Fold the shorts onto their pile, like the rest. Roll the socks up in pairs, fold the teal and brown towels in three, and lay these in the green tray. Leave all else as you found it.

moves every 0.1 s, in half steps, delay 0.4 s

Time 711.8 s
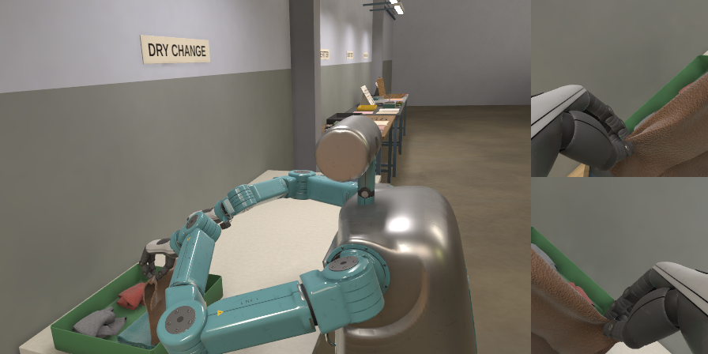C515 R441626543469594512412467533000t515537624i522551626m506551626e528595583 L424626495470595512589533467001t515459623i520442625m504443625e463611411

R473516511 L474516509502500504500
R476516510502500504500 L475516507502500504500
R477518509 L477516509502500504500
R480518508502500504500e495504494 L480518508
R481516506 L481518506501500503500
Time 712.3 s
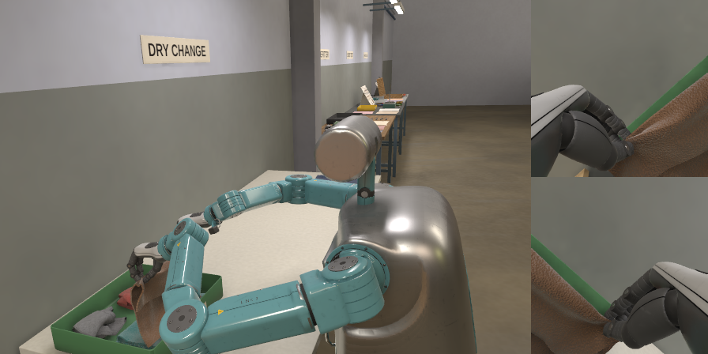C515 R432630546466593513413464533000t515537624i522552626m506551626e526598580 L414629499466593513587536467001t515459623i520442625m504443625e463613414

R481514506499500504500 L481516506502500504500
R485516507501500503500 L484516506502500504500
R487514505 L487514505
Rt504530487 L493508503
hold
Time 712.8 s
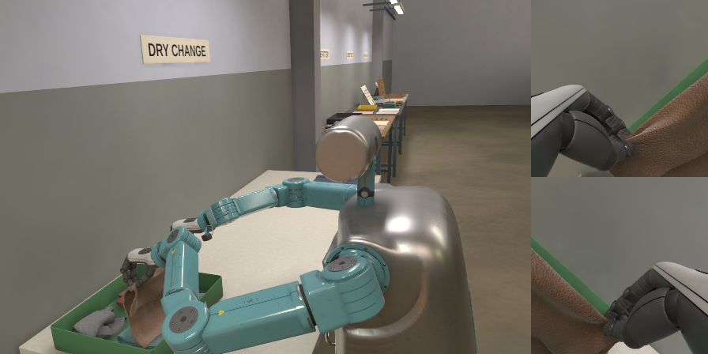C515 R426634549464592514414461532000t515537624i522552626m506551626e524599578 L408634501464592514586539468001t515459623i520442625m504443625e464615416

R500500500499500502500
hold
hold
hold
hold
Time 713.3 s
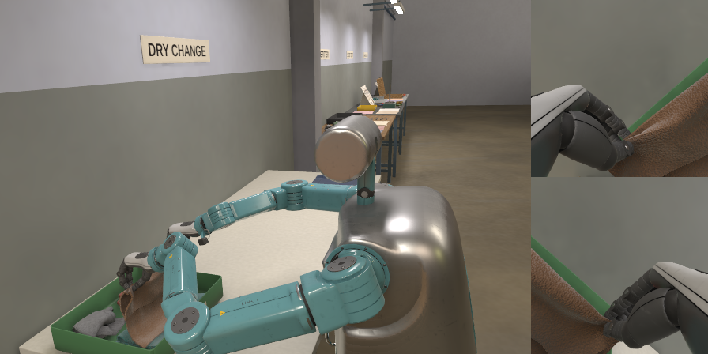C515 R423637550463592515414460532000t515537624i522552626m506551626e523601577 L405637502462592514586540468001t515459623i520442626m504443625e464616418

hold
hold
R496504502502500501500 L494506501501500503500
R491508503 L489510502
R488512504 L486514503e501498503
R487512505501500503500 L485516504
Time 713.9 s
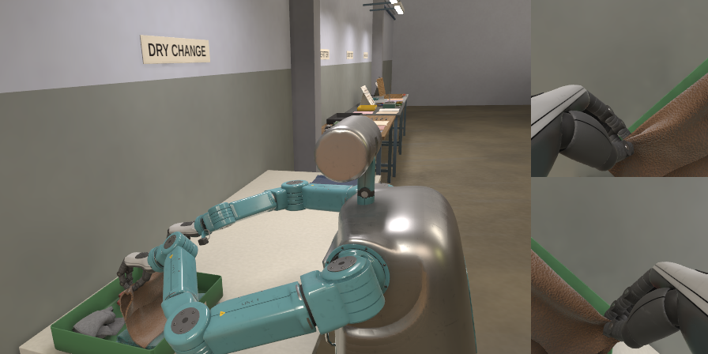C515 R423637550462591514415460533000t515537624i522552626m506552626e523601577 L405637502462592514586540468001t515459623i520442626m504443625e464616418

R485512504 L485516504501500503500
R485516504501500503500 L486520503501500503500
R486516503 L486522503502500504500
R488518504502500504500 L486522503
R486518503 L486524503501500503500
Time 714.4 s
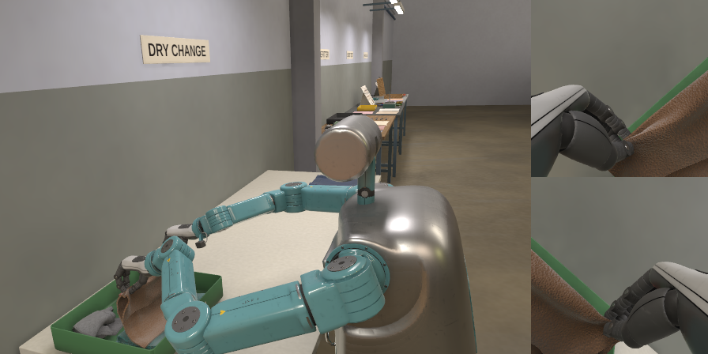C515 R420639551461591515415458532000t515537624i522552626m506552626e522603576 L402640503461591514585541468001t515459623i520442626m504443625e464616418

R486520503 L486526503
R486522503 L486532500
R486524503 L487532501
R489524502 L488532499
R493522500 L491528499
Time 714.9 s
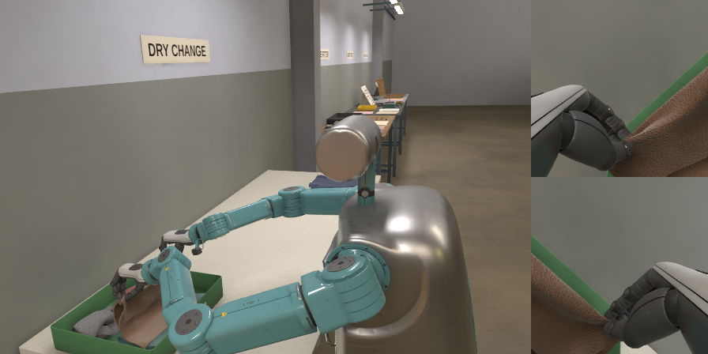C515 R417643551459590516416456532000t515537624i522552626m506552626e521606573 L399645504459590515584544468001t515459623i520441626m504443625e465619420

R499518497 L498520496
R509514494498500499500 L506512495499500497500
R520512489498500496500e506498509 L517508490
R527510489499500494500 L525506488499500497500e498502479
R528510488499500494500 L526508486498500496500
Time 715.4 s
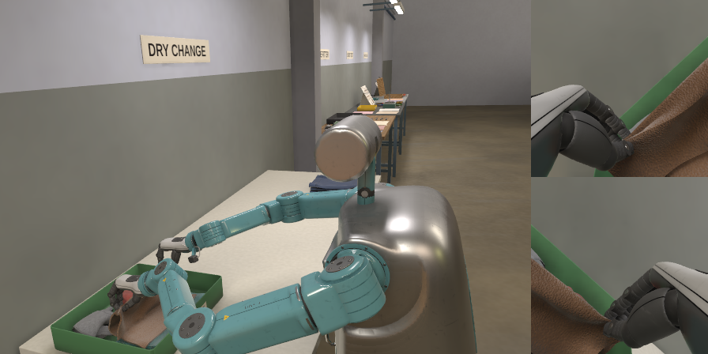C515 R414650552459590516416456532000t515537624i522552626m506552626e519609570 L395654504459590515584544468001t515459623i520441626m504443625e467622422

R525510488498500496500 L522506489497500493500
R521510490498500496500 L520508489497500493500
R520512492499500494500 L517508492499500494500
R517512492497498493500 L515508493499500494500
R516512494497500493500 L515508493498500496500
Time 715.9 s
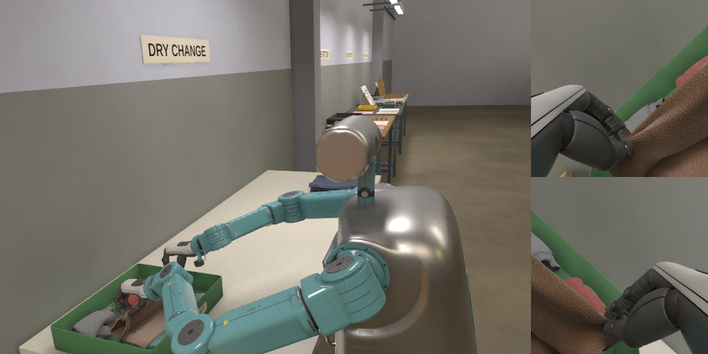C515 R419653549462591514414459532000t515537624i522552626m506552626e521610572 L401656501462591514585541467001t515459623i520442626m504443625e467623418

R515510493 L513508495498498496500
R512510493499500497500 L511506495498498496500
R507506497 L507504497
hold
hold
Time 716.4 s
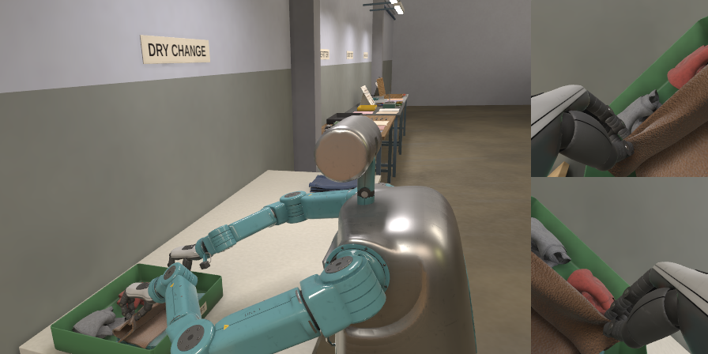C515 R424656546466593513413464533000t515537624i522552626m506552626e522611574 L405658499466593513587536467001t515459623i520442625m504443625e467624415

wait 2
R506504499499500497500 L504502498499502497500
R511510498 L509506497
R515514496499500497500 L513508495499500497500
R516516494498500496500 L515510493499500497500
R517518492498500496500 L515512493498500496500
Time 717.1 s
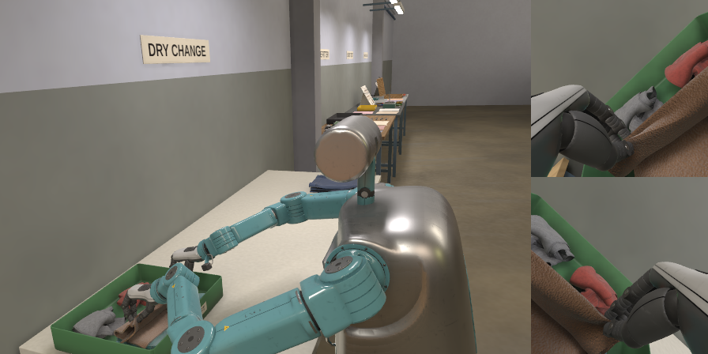C515 R426657546467594512412465533000t515537624i522552626m506552626e523611574 L406659499467594512588535467001t515459623i520442625m504443625e467625415

R517518492498500496500e503500502 L516514491498500496500
R516518494 L515516493499500494500
R515518493499500497500 L515516493
R513520495501500496500 L513516495499500497500
R509514497499500497500 L509512497
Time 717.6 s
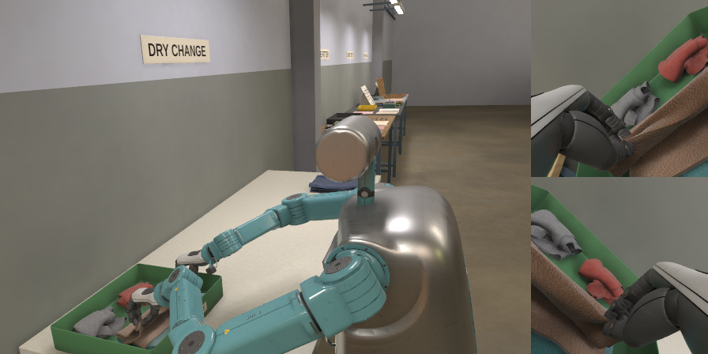C515 R430661544470595511411468533000t515537625i522552626m506551626e524613575 L410662497470595511589532466001t515459623i520442625m504443625e468626413

L504506498
L501502498
R500500500
hold
Ri497479490 L500500500498500499500
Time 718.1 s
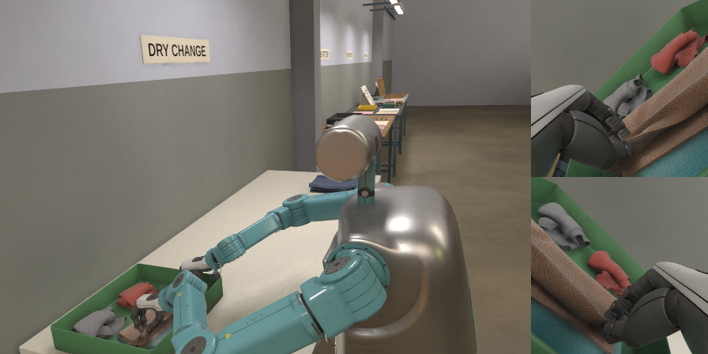C515 R433665543473596510410471534000t515537625i522552626m506551626e525614575 L414665496473596511589529466001t515459623i520442625m504443625e469628411

R501502498499500497500t503521491i498488494m498496496 L503500499t502485494i500512495m500504498
R502502497498500496500t501502498i499504499m498509499 L506500499498498496500t500502499i501500498m500495499
R505500496498500496500t501489500i500515500m498517501 Lt500515501i501491500m500489500
R507500497t501486500i499516499m500515500 L504500498499500497500t500517501i500490500m500489500
R504500498499500497500t501487501i500514500m500510500 L506500499498500496500t500516502i500490501m500491501
R504500498498500496500t500494500i500506499m500503499 L507500497498500496500t500506500i500496500m500497500
R505500496498500496500t500499500i500501500 L506498499499500497500t500501500
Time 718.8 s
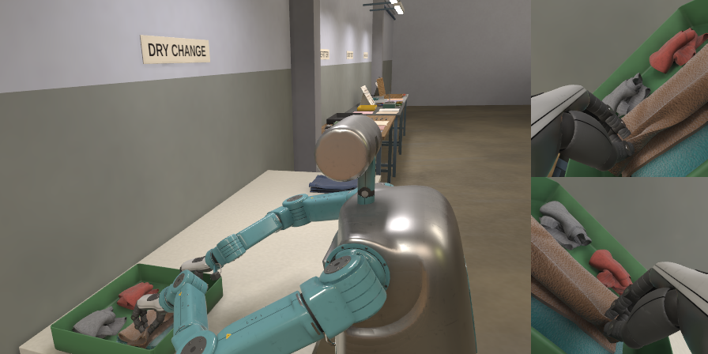C515 R434666542474596510410472534000t514537624i522553626m505553625e525614575 L414666495473596510590528466002t515459623i521441625m504443625e469628411

R507500497498500496500 L506500499501500496500i500501500m500501500
R506498499499500497500 L506500499499500494500
R506500499499500497500 L504500498t500499500
R503500499499500497500
hold
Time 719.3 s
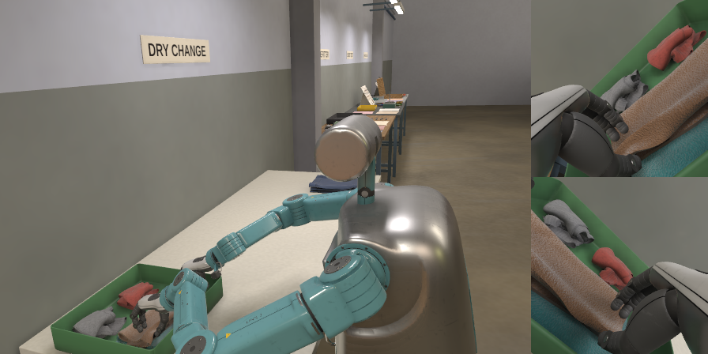C515 R435666542477597508409476534030t515524624i521570625m504569625e525614576 L416666495477597508591525466031t516476624i521431625m504431625e469627411

hold
hold
R501486498 L506486499498500499500
R501470498499500497500 L509470497e491482496
R500456500 L511456495499500497500
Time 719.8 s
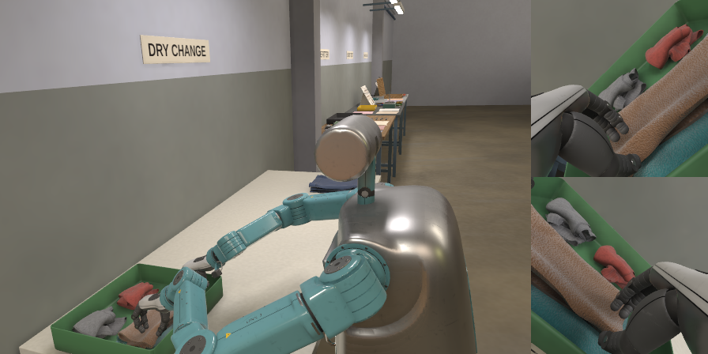C515 R436666541479598508409478534029t515525624i521569625m504569625e525613576 L417666495479597508591522466029t516475624i521431625m504431625e469627411

R503452499499500497500 L512452496499500494500
R507450497498500496500e497468508 L512450496
R509452497 L512452496498500496500
R511456495498500496500 L509456497498500496500
R511464495 L507462497498500496500
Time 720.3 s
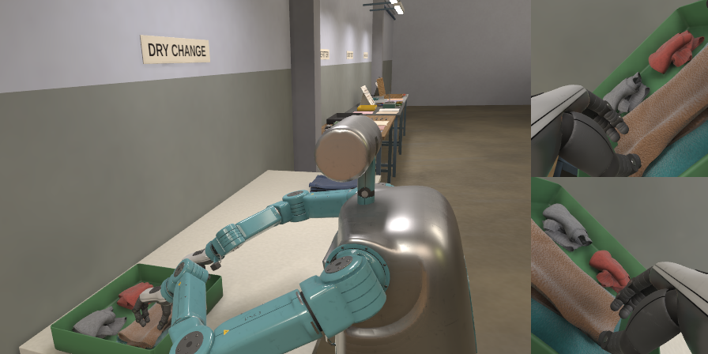C515 R436659541481598507408479534029t515525624i521569625m504569625e525611577 L419659494481598507592521466029t516475624i521431625m504431625e467624410

R507478497499500497500 L506478499
R503492499 L503494499
hold
hold
R508490498t500494500i500506500m500506500 L506490495498502499500t500506500i500494500m500494500
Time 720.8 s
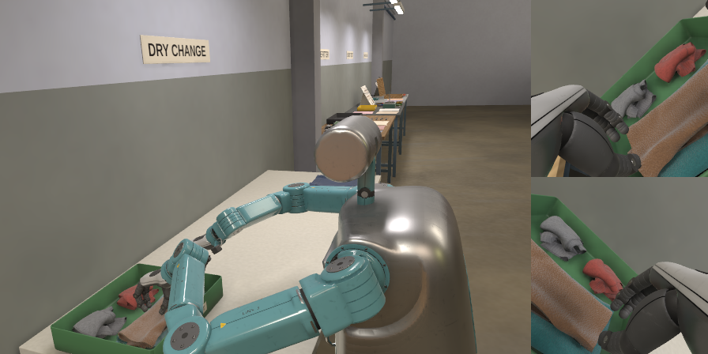C515 R439648540483598506408482535029t515525624i521569625m504569625e525604578 L421647493484598506592517466029t516475624i521431625m504431625e465619410

R517478497499498497500t500488500i500512500m500512500 L514478490499502497500t500512500i500488500m500488500
R523470499t500483500i500516500m500516500 L519470486499502497500t500516500i500484500m500484500
R526470498499498497500t500482500i500517500m500517500 L520468485499502497500t500518500i500483500m500483500e496480485
R530470499499498494500t500482500i500517500m500517500 L524468483498504496500t500518500i500483500m500483500
R533466498499496494500t500483500i500516500m500518500 L526468479498504496500t500518500i500486501m500482500
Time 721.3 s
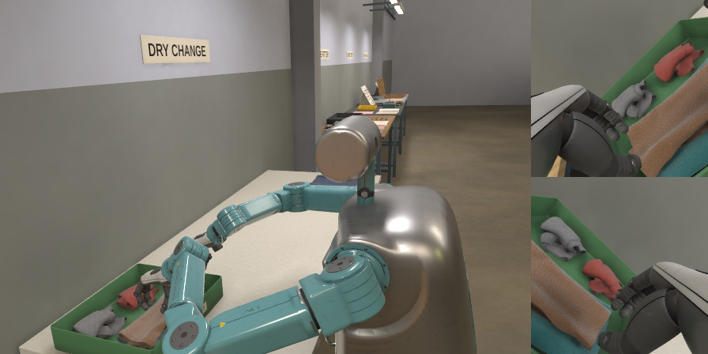C515 R440646540484599506408483535035t515522624i521572625m504572625e525603579 L422646492485599505592516465035t515478624i521428625m504428625e465619410

R537468499498496496500t500485499i500511500m500515500 L527468478499504494500t500515499i500486499m500484500
R539470500498496496500i500506499e518478517 L529470479499504494500t500509498i500491498
R542472499499496494500i500504499 L531472475498504496500
R544474499499496494500 L534474475498504496500
R546478500499496494500 L535478471497504493500
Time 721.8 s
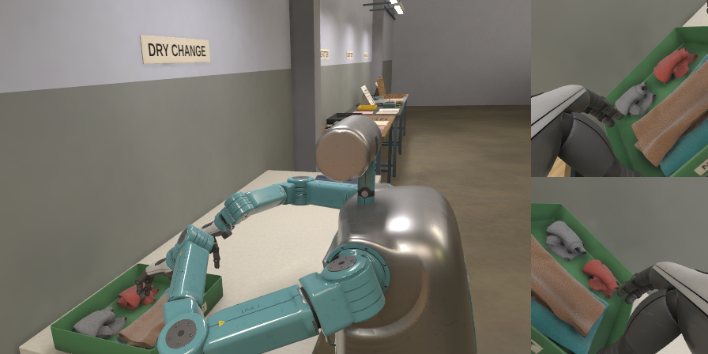C515 R447639539487599505406486532085t515497625i521597626m504597625e528599582 L428638488487599505592514462085t515503625i521403626m504403626e464614406

R548480501499494494500 L536480472497506493500
R548482501497494493500 L536480469496506495500
R549482502497494493500 L538482470496506495500
R548484504500494493500 L536484469496506495500
R548484504499494494500 L536486469497506493500
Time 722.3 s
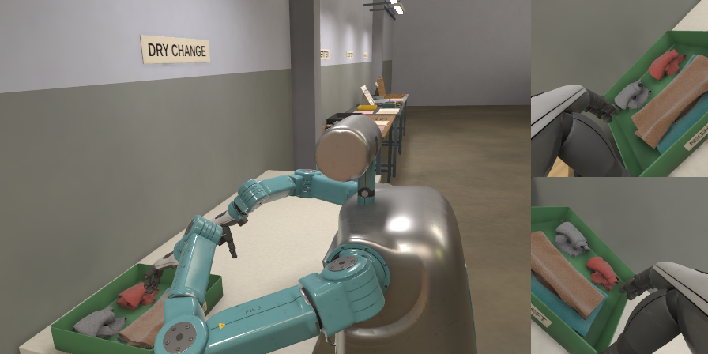C515 R460631539491600503405490529096t515488623i521605625m504606625e533595587 L438631480492600504590509458096t515512623i521394624m504393626e464612400

R548488504499494494500e532486520 L534488468499504494500
R547492506499494494500 L533490469498504496500e506488473
R545492504499496494500 L531492473498506496500
R541494504499496494500 L530496474498506496500
R537498503499496494500 L527498475498504496500
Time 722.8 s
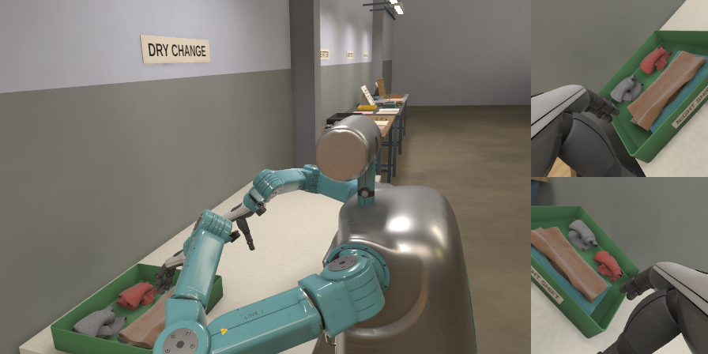C515 R473626540496600501403495523096t515488623i521605624m504606625e541593592 L448626472496600502588504453096t515512623i521394624m504393625e465610394

R531498504 L522498479498502496500
R519500504499498497500 L513500487
R506500502 L505500496
hold
hold
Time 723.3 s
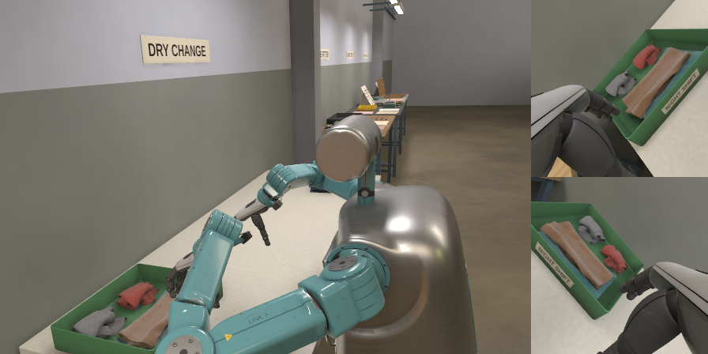C515 R485625541500600500402500519096t515488623i521605624m504606625e549590596 L456625465499600501586501449096t515512623i521394624m504393625e467608387

hold
hold
hold
hold
hold
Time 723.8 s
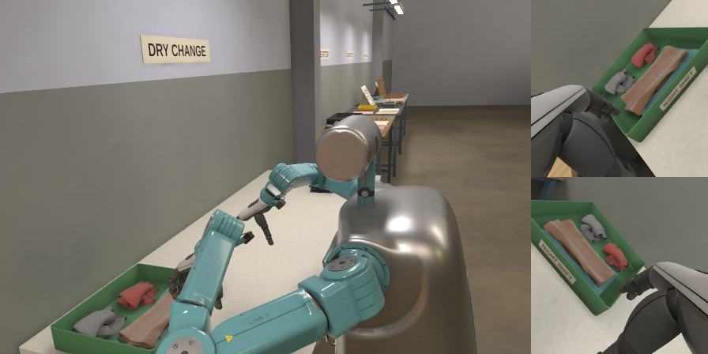C515 R486625541501600500402500519096t515488623i521605624m504606625e550590597 L457625464500600500586500449096t515512623i521394624m504393625e468608385

hold
hold
hold
hold
hold
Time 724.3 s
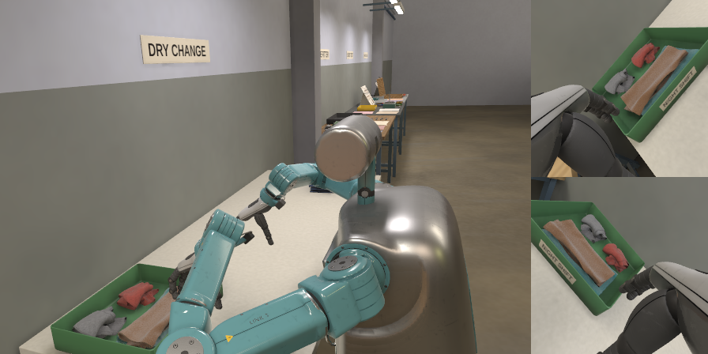C515 R486625541501600500402501519096t515488623i521605624m504606625e550590597 L457625464500600500586500449096t515512623i521394624m504393625e468608385

hold
hold
hold
hold
hold
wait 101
done
